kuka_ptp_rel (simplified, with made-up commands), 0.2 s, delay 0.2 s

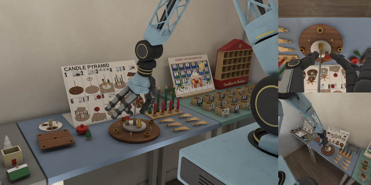R joints 10 28 12 122 -14 18 -73, 662 15 120, 22 3 -98, 5 100 4, 35, tips 0 -30 176, 30 124 157, 0 28 178, -30 125 157. Torso joints 454. Camera -199 604 534, 78 -54 -30, -56 -83 3

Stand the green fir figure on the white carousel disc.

PTP_REL {A1 -4.68, A2 0.73, A3 -2.12, A4 -1.59, A5 -4.75, A6 2.33, A7 18.53}
GRIP(35.6)
